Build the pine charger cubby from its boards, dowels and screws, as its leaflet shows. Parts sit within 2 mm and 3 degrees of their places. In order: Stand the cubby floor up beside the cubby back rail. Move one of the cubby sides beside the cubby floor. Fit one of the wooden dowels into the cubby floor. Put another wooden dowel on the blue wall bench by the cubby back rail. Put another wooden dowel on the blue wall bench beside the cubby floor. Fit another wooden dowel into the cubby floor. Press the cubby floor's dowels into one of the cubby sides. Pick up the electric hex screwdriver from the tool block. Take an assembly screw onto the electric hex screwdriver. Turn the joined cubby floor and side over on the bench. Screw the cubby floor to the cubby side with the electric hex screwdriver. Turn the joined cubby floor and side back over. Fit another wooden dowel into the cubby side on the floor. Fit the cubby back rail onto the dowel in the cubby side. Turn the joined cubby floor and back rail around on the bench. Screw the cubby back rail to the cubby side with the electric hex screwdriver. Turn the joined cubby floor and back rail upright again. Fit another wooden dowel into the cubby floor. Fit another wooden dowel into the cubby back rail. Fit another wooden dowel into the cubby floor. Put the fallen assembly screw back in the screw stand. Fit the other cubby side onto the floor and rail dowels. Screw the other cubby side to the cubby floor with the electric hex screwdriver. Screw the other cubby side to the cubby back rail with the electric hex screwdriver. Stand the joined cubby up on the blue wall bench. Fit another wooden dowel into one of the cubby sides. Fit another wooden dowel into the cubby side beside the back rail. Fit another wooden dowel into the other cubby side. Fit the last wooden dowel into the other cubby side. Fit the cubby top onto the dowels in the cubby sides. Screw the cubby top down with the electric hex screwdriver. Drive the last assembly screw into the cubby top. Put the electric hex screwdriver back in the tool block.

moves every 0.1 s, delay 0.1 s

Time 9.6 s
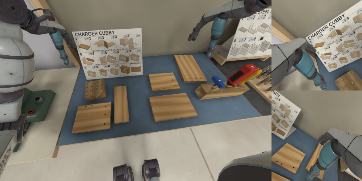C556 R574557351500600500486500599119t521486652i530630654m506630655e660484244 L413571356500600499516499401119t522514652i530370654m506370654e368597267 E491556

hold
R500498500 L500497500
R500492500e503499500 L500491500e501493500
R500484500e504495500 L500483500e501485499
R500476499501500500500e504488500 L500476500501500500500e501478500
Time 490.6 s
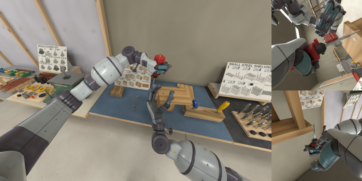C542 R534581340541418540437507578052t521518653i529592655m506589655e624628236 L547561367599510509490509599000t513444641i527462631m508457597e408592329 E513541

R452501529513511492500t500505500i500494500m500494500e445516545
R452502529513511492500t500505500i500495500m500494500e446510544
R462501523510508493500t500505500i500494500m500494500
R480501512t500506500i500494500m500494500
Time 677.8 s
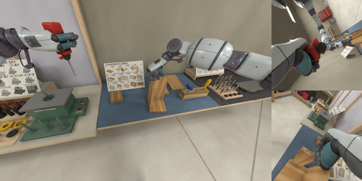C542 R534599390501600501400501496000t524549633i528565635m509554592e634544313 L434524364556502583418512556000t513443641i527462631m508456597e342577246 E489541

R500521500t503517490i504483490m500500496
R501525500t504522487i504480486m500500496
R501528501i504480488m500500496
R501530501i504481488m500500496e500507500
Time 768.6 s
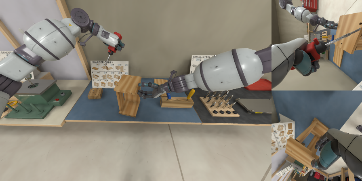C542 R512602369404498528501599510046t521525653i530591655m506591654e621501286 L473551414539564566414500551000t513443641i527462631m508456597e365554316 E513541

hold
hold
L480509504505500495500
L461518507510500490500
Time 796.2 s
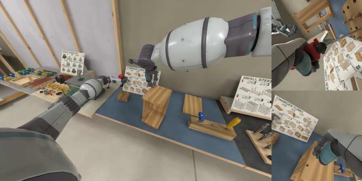C537 R527587383500600501558499582000t518558646i533556652m504563653e590498282 L476618463574501567434513574000t513443641i527462631m508456597e399599340 E533536

Rt499486504i500509505m500502502 L501503499
Rt499486504i501508504m500503502 L500504499
Rm500502501 L500505500
Rt502507498i499494497m500497498 L500506500
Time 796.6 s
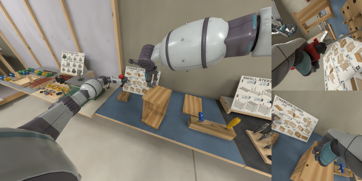C537 R527587383500600501558499582000t518547649i534564655m505564655e590498283 L477619463574502567434513574000t513443641i527462631m508456597e399599340 E533536

Rt504524491i497484492m501491495 L500507500
Rt506535485i497477488m502487493
Rt505526488i497484491m501491495
Rt504515493i499490495m501494496
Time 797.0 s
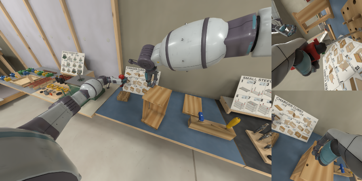C537 R527587383500600501558499582000t518555647i532557652m505562653e589498283 L477619463574503567434512574000t513443641i527462631m508456597e399599340 E533536

Rt506509496i505492497m501496498
Rt504501499i504497499m502498499 L499502500
Rt501494502i498506503m501500501 L500500500
Rt500487504i499510505m500502502 L500499500
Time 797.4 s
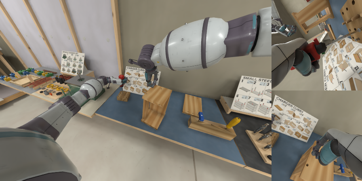C537 R527587383500600501558499582000t518557646i534555651m504563654e590498283 L476620463574503567433512574000t513443641i527462631m508456597e399599340 E533536

Rt500487504m500503502 L500497500
Rm500502501 L499494500
Rt502508498i499493497m501497498 L500491500
Rt504526490i498482491m501491494 L500487500
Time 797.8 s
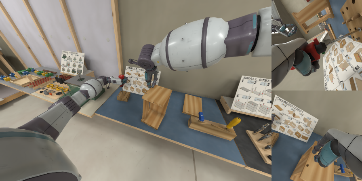C537 R527587383500600501558499582001t518544650i533565656m504565656e590498282 L476619462574502567434513574000t513443641i527462631m508456597e399599339 E533536

Rt506535484i497477487m502487492 L500485499
Rt505525488i496485492m501491495 L499482499
Rt503513494i497495497m502494497 L499481499
Rt504506497i502495498m502496498 L499480500
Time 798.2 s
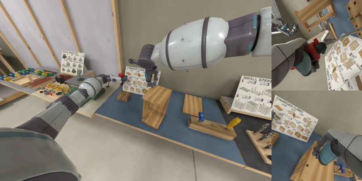C537 R527587383500600501558499582000t517558646i529556651m504562653e590498282 L477613462574501567434513574000t513443641i527462631m508456597e396597339 E533536

Rt505500500i505499501m502498500 L500481500
Rt501492502i501505503m500500501 L501482500
Rt499485504i501510504m500502502 L500484500
L500487499
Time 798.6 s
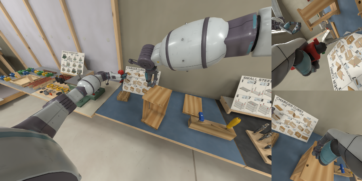C537 R527587383500600501558499582000t518556646i533556652m505563654e590498282 L476606463574501567434513574000t513443641i527462631m508456597e394595339 E533536

Rm500502501
Rt502508498i499494498m500497498
Rt504526491i498483492m501491495 L500500500
Rt506534485i497477488m502488493
